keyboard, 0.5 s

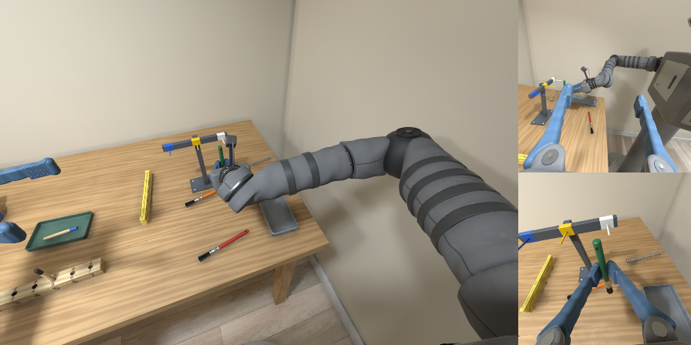R -114 467 498, -31 48 82, 94 0 35, 10. L -348 260 209, 95 7 30, 31 -5 -95, 124. Camera 1429, 0 71 70, 100 0 0

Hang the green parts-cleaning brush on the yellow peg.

R> a43 s15 x10
